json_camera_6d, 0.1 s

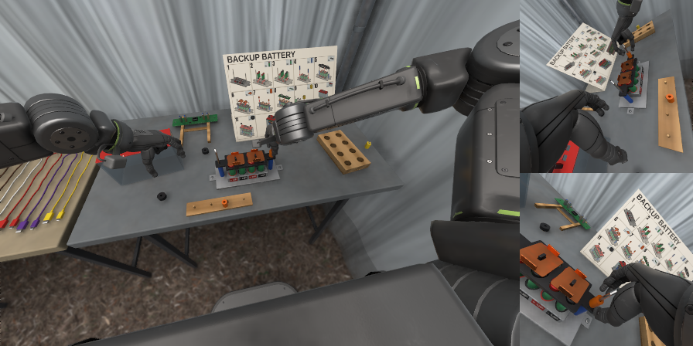R 39 -75 561, 1 56 83, -19 -81 55, 25, tips 13 21 104, 20 58 105, 5 58 105, -8 34 55, -18 33 48. L -235 -26 459, 0 61 79, -56 66 -50, 68, tips 12 1 104, 20 -80 106, 5 -80 105, -9 -34 55, -18 -33 50. Base. Camera 506, 0 -61 -80
{"right": {"position": [0.039, -0.075, 0.561], "rotation": [-0.981, 0.163, -0.101, -0.192, -0.812, 0.551], "gripper": 0.025, "thumb": [0.013, 0.021, 0.104], "index": [0.020, 0.058, 0.105], "middle": [0.005, 0.058, 0.105], "ring": [-0.008, 0.034, 0.055], "little": [-0.018, 0.033, 0.048]}, "left": {"position": [-0.235, -0.026, 0.459], "rotation": [0.828, 0.445, -0.342, -0.561, 0.658, -0.502], "gripper": 0.068, "thumb": [0.012, 0.001, 0.104], "index": [0.020, -0.080, 0.106], "middle": [0.005, -0.080, 0.105], "ring": [-0.009, -0.034, 0.055], "little": [-0.018, -0.033, 0.050]}, "base": [0.000, 0.000, 0.000]}

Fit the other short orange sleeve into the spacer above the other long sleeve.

{"right": {"position": [0.037, -0.104, 0.519], "rotation": [-0.965, 0.219, -0.143, -0.261, -0.799, 0.542], "gripper": 0.026, "thumb": [0.013, 0.020, 0.104], "index": [0.020, 0.058, 0.105], "middle": [0.005, 0.059, 0.105], "ring": [-0.008, 0.034, 0.055], "little": [-0.018, 0.033, 0.049]}, "left": {"position": [-0.235, -0.026, 0.459], "rotation": [0.828, 0.445, -0.341, -0.561, 0.658, -0.502], "gripper": 0.068, "thumb": [0.012, 0.001, 0.104], "index": [0.020, -0.079, 0.106], "middle": [0.005, -0.080, 0.105], "ring": [-0.009, -0.034, 0.055], "little": [-0.018, -0.033, 0.049]}, "base": [0.000, 0.000, 0.000]}
